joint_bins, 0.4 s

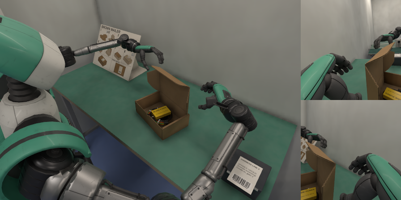R joints 66 47 -36 78 119 -61 -25, 622 -170 210, -3 70 -71, 70 52 49, 62, tips 15 8 124, 21 85 125, 4 85 125, -12 86 122, -28 88 109. L joints 88 57 -72 77 147 -51 -39, 621 174 211, -4 -71 -70, -69 53 -50, 61, tips 15 -9 124, 21 -85 125, 4 -85 125, -13 -86 122, -28 -88 109. Torso joints 186. Base. Camera 155 -539 668, 40 66 -63, 83 -55 -5

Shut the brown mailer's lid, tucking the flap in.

139 111 128 99 132 103 93 164 128 128 128 128 128 128 128 128 128 128 128 128 128 128 128 119 105 151 96 115 94 107 163 128 128 128 128 128 128 128 128 128 128 128 128 128 128 128 129 128 128 128
